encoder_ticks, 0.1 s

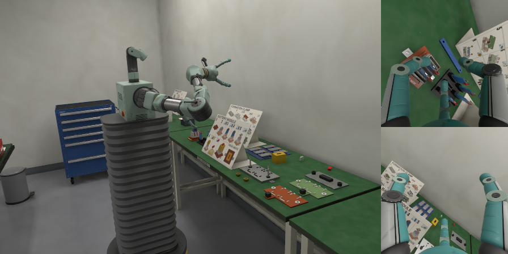R joints 72 66 -34 140 -154 78 -59, 504 -242 1388, 94 32 -7, 33 -94 3, 142, tips 0 -82 147, 71 41 147, -71 41 147. L joints 57 66 -78 94 54 -44 -120, 601 436 930, 69 0 -73, 73 -1 69, 63, tips 0 40 146, 34 -20 147, -34 -20 147. Torso joints 457. Base. Camera -335 -1757 1504, 36 90 -24, 92 -39 -6
2872,2798,1657,3647,292,2938,1376,142,0,-82,147,71,41,147,-71,41,147,2695,2800,1165,3122,2657,1545,682,63,0,40,146,34,-20,147,-34,-20,147,457,0,0,2048

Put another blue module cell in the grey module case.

2871,2798,1657,3646,293,2937,1375,142,0,-82,147,71,41,147,-71,41,147,2734,2778,1177,3195,2678,1422,761,63,0,40,147,34,-20,147,-34,-20,147,457,0,0,2048
